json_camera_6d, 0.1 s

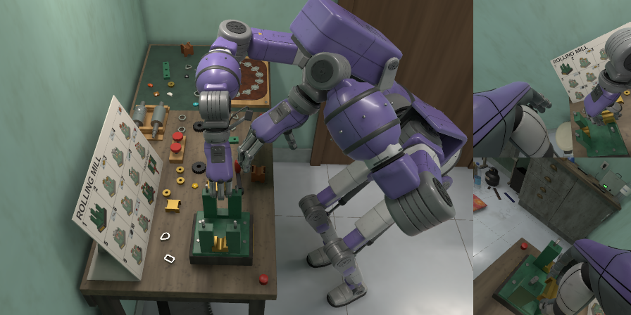R -29 74 1151, 1 59 81, 4 81 -59, 28, tips 16 26 124, 21 69 125, 4 69 125, -12 68 122. L 67 -11 945, 1 67 74, 94 -26 23, 96, tips 15 12 123, 21 -106 124, 4 -106 125, -13 -107 122. Base. Camera 1095, -1 -67 -74
{"right": {"position": [-0.029, 0.074, 1.151], "rotation": [0.999, -0.040, 0.013, 0.040, 0.805, -0.592], "gripper": 0.028, "thumb": [0.016, 0.026, 0.124], "index": [0.021, 0.069, 0.125], "middle": [0.004, 0.069, 0.125], "ring": [-0.012, 0.068, 0.122]}, "left": {"position": [0.067, -0.011, 0.945], "rotation": [-0.346, -0.696, 0.629, 0.938, -0.261, 0.227], "gripper": 0.096, "thumb": [0.015, 0.012, 0.123], "index": [0.021, -0.106, 0.124], "middle": [0.004, -0.106, 0.125], "ring": [-0.013, -0.107, 0.122]}, "base": [0.000, 0.000, 0.000]}

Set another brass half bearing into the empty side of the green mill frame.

{"right": {"position": [-0.028, 0.076, 1.154], "rotation": [1.000, -0.022, 0.021, 0.030, 0.803, -0.595], "gripper": 0.013, "thumb": [0.016, 0.048, 0.117], "index": [0.020, 0.054, 0.121], "middle": [0.004, 0.063, 0.123], "ring": [-0.012, 0.064, 0.121]}, "left": {"position": [0.067, -0.011, 0.945], "rotation": [-0.346, -0.696, 0.629, 0.938, -0.261, 0.227], "gripper": 0.096, "thumb": [0.015, 0.012, 0.123], "index": [0.021, -0.106, 0.124], "middle": [0.004, -0.106, 0.125], "ring": [-0.013, -0.107, 0.122]}, "base": [0.000, 0.000, 0.000]}
